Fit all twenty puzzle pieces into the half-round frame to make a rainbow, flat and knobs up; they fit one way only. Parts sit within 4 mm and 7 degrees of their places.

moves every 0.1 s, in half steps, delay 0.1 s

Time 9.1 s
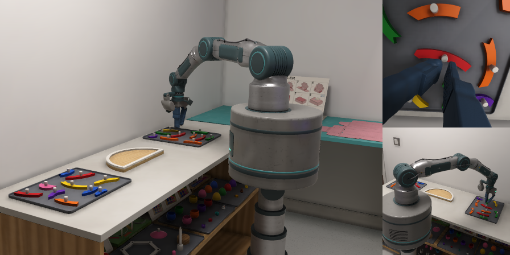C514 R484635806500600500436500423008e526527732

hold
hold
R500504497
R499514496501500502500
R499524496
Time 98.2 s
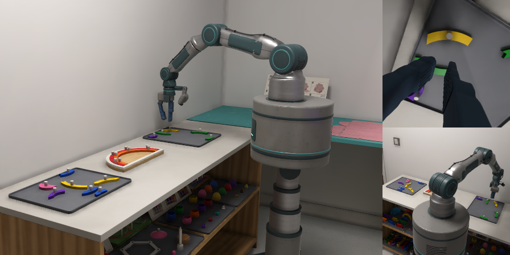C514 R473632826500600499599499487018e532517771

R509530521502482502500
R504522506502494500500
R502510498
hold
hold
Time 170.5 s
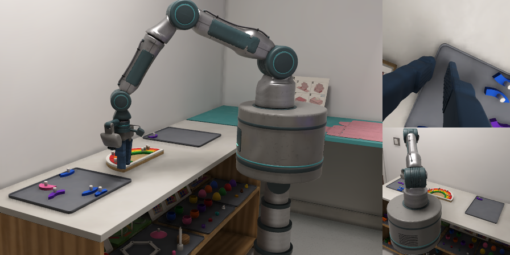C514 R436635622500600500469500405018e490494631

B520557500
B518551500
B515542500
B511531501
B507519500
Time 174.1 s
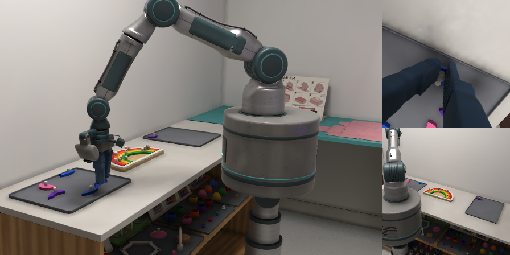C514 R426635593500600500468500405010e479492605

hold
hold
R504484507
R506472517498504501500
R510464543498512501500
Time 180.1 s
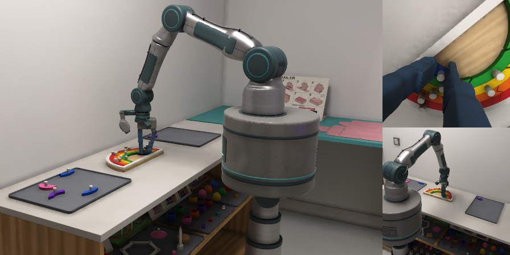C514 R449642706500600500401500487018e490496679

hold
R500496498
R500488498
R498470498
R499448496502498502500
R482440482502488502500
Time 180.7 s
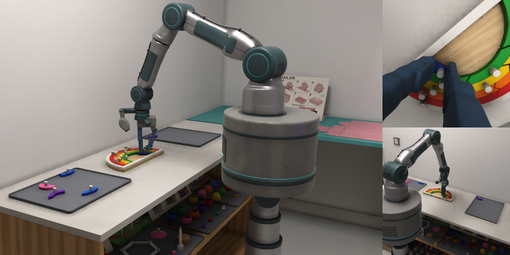C514 R449637706500600500401500487018e491492677

R458446456500474500500
R430462432498460498500
R414480417500452500500
R410494411500448500500
R410498410500446500500
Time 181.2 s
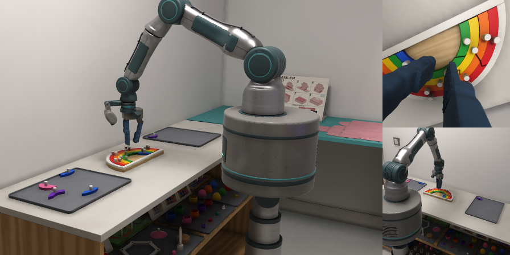C514 R428629686501600500414501448018e485490664

R410498410499446502500
R409498410499446502500
R411496410499446502500
R409496410499446501500
R409498412498446501500
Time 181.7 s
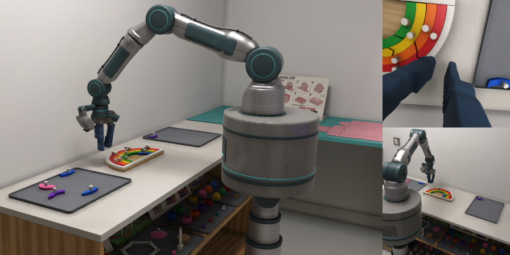C514 R404629663501600500450501414018e475501648

R410500413498448501500
R414502416498450501500
R419506421499454503500
R433514434499462502500
R452526455498472502500
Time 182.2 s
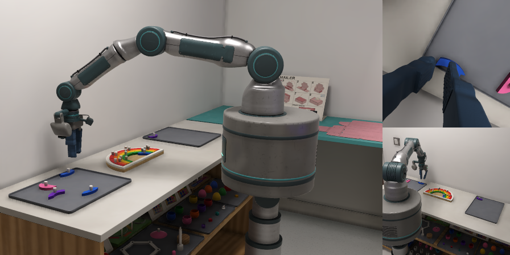C514 R384631644501600500486500401018e468522636

R472530476498484502500
R487528491500494502500
R496516500
R502506502
hold
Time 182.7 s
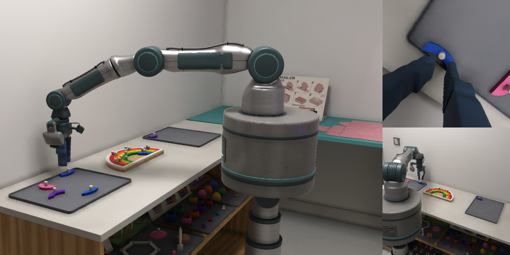C514 R379637641500600500493500400018e467535634

hold
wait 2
R506496502
hold
R506496502
hold
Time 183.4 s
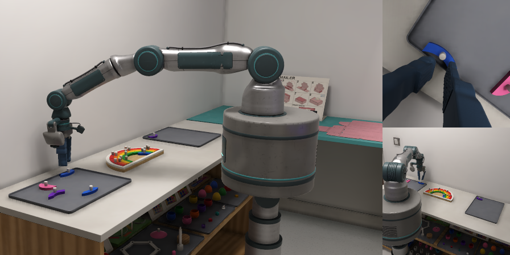C514 R380637641500600500493500400018e467534634

hold
R508510503500498500500
R510522505
R510530505
R506526502
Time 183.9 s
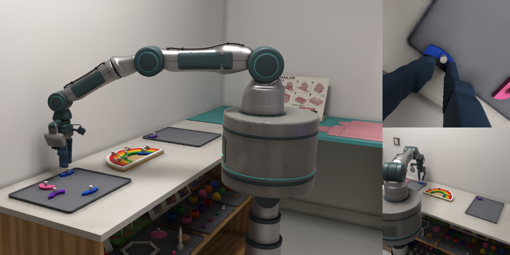C514 R381640642500600500494500400018e467536635

R504522500
R504514500
R504504500
R504500500500500500491
hold
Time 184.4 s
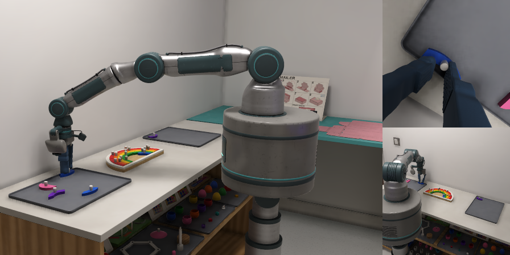C514 R381645642500600500494500400018e467541635

hold
hold
hold
R506488498500500500497
R506476498
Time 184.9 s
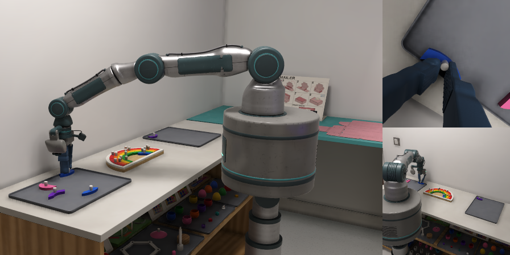C514 R381644642501600500494500400010e467540635

R504458500
R504450500
R504456500
R504472500
R504486500
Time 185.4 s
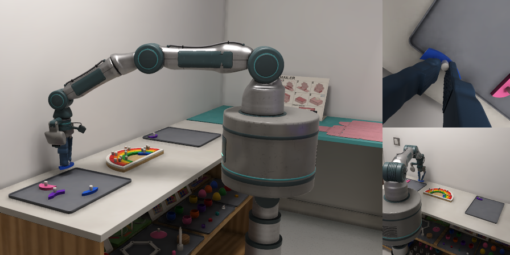C514 R381636642500600500494500400010e467530635

hold
hold
R506484504500504500500
R513470509500512500500
R526462522500534502500
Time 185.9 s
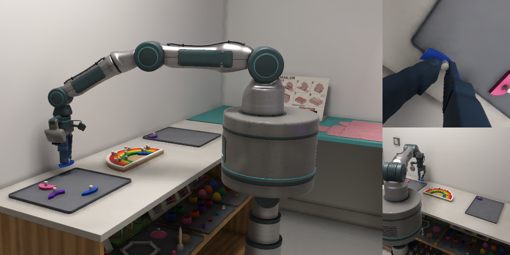C514 R381633642501600500492500400010e467527635

R540464536500556500500
R551472550500576500500
R559482557500588500500
R566490560500594500500
R568494562502596499500
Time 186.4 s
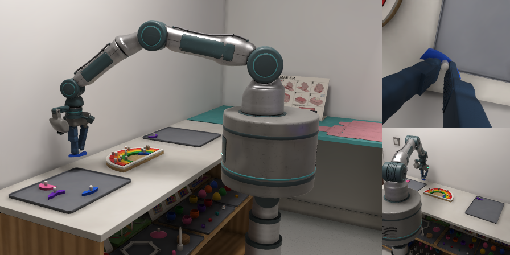C514 R393627654499600500436499423010e472507643

R571496562501598499500
R570496561501600498500
R567496561501600498500
R562496565500600498500
R560498566500598500500
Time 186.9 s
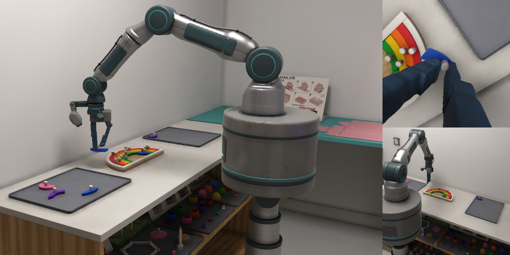C514 R410627671500600500400500503010e478496653

R562498565500598500500
R565496561501600497500
R564496561501600497500
R564498562502598499500
R564498561501596498500
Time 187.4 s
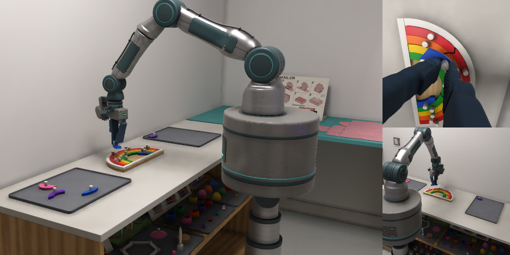C514 R426627688500600499441501581010e485490664

R560500555501588498500
R552506548503578499500
R538520533502556498500
R525532520502536498500
R512538508500518500500
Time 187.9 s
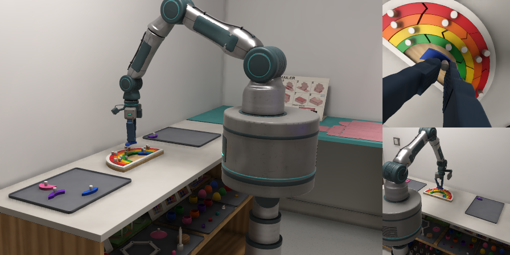C514 R440631701500600500507500600010e489491672

R504536502
R502530498
R502522498
R502510498
hold
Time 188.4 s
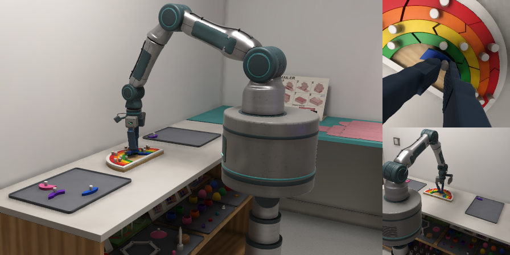C514 R440639701500600499510501600010e487496674

hold
hold
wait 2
R500496496
hold
R500498496
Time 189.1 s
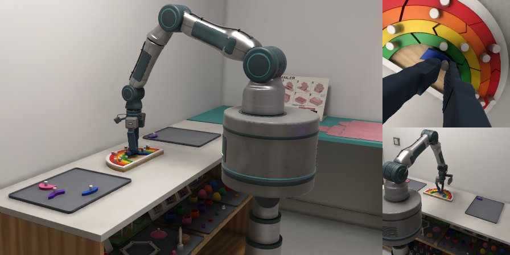C514 R440639701500600500510500600010e487496674

R500498498
hold
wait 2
R502500498
R502504498
R502506500502502500500
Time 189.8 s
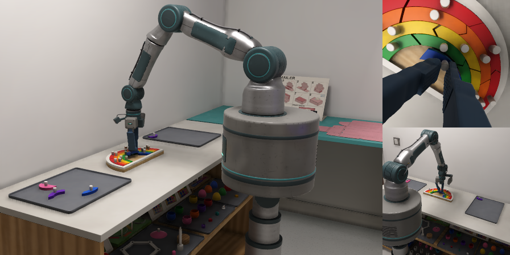C514 R439639701500600500510501600010e487497674

R502506500502504500500
R502506502500506500500
R502504502500506500500
R502504500500504500500
R502504498
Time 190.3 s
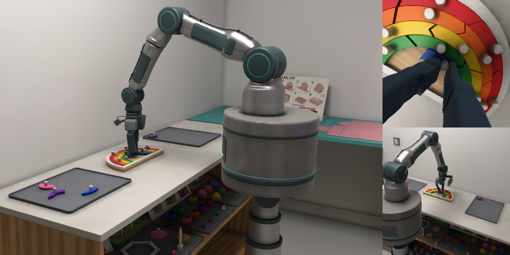C514 R440641702500600500514500599010e486499674

R502504498
hold
hold
R502500500500502500508
hold
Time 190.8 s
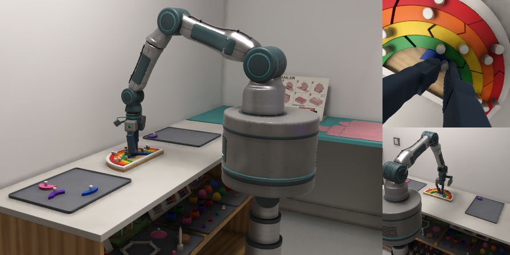C514 R440642702500600500514500599011e486499674

hold
hold
R502494498
R502488500
R502470500500498500500
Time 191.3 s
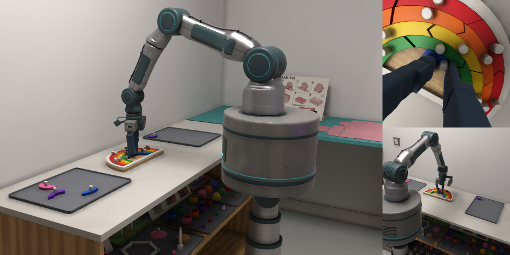C514 R440642702500600500515500599018e486499674

R502450498
R496440474500482500500
R487446437500456500500
R477460404500432500500
R473480386500416500500
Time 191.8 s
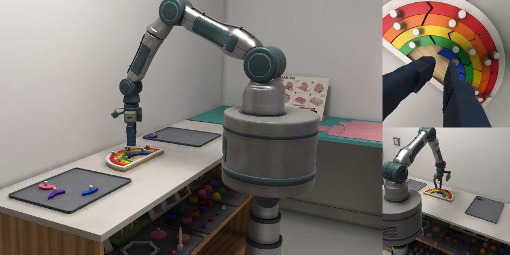C514 R436629688500600500478500598018e487488666

R471494377500408500500
R471498373498406499500
R471496374497406501500
R470496374497406500500
R471498374499408501500
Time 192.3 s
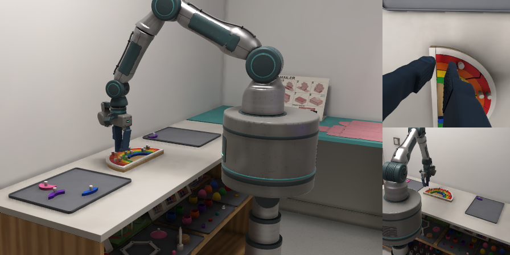C514 R428629655500600500412500547018e481486646

R471498374498408501500
R472498373498406501500
R470498374498406500500
R469498376498408500500
R472498378498408500500
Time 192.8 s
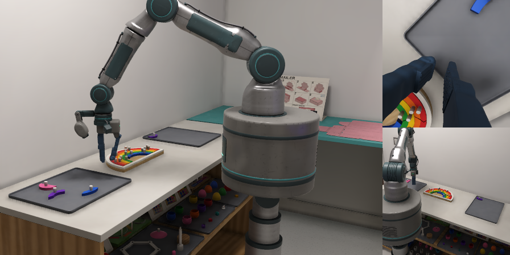C514 R420629625500600501404501472018e478489625

R472500381498412501500
R474504389497416501500
R477514411497430500500
R482526438497450500500
R489532468498472501500
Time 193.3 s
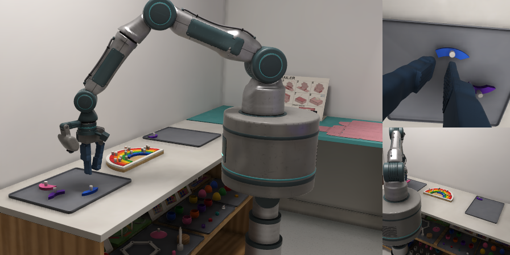C514 R414632599500600500443501418018e475497610

R495526489
R498516501498498501500
hold
hold
hold
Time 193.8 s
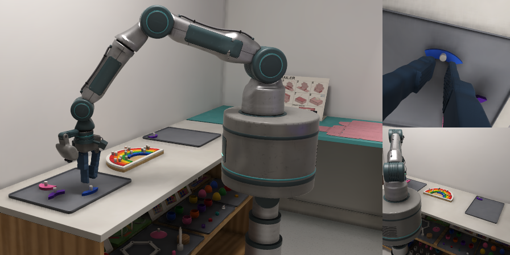C514 R413637597500600500447500415018e474501609

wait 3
R500496504
hold
hold
R504498502
hold
hold
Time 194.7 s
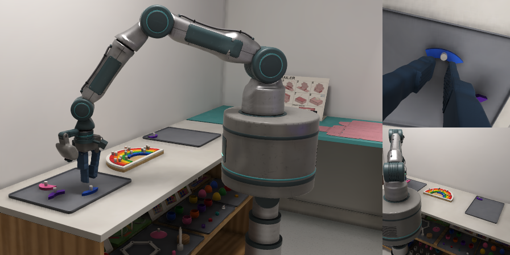C514 R413637598500600500447500415018e474501609

R506508501
R509522499
R509530499
R504528500
R503522501
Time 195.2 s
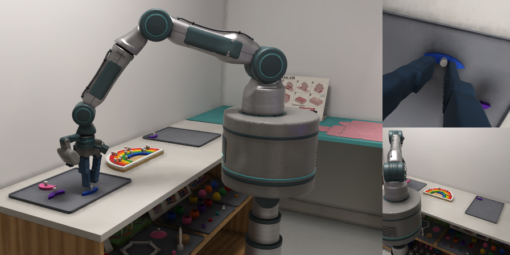C514 R413643597500600500447500415018e473505609

R501514502
hold
R502500503
R504500502500500500491
R503500501
hold
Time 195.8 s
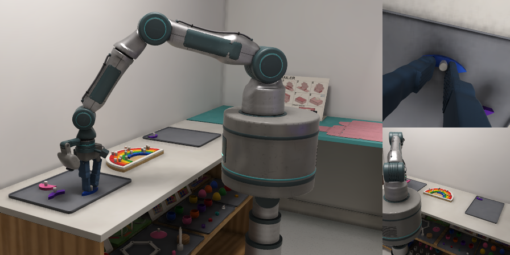C514 R413645598500600500447500415018e472506609

hold
R503498501
R503488501
R503474501500500500497
R501458502
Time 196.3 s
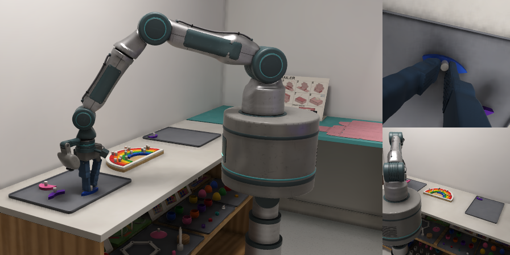C514 R413643597500600500447500415010e473505609

R502452503
R501458502
R503474501
R503486501
hold
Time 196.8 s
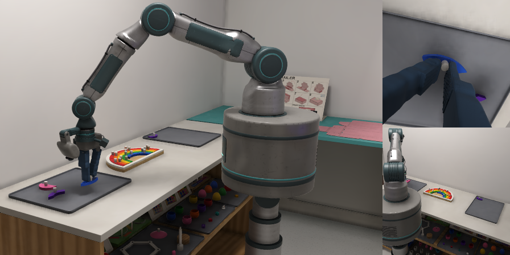C514 R414635597500600500447500415010e475498609

hold
hold
R503484508500502500500
R506470517500510500500
R512462542500526500500
R522466569500542500500
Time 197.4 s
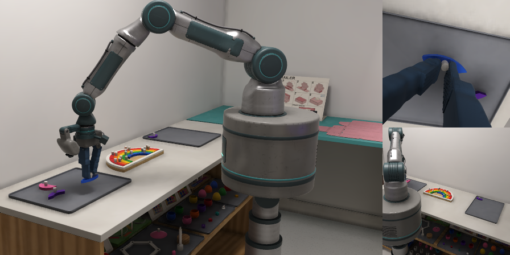C514 R414631600500600500443500418010e476494612

R526474595500558500500
R534482612500570500500
R537490621501578499500
R536494623503580499500
R536498625503578499500
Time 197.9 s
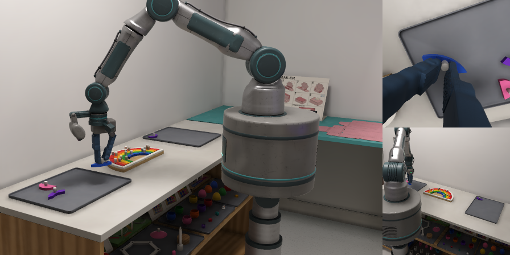C514 R422627627500600500407500465010e479486629

R538498626500578500500
R538498625500580500500
R538498624502580500500
R537496624502578500500
R535498621502578499500
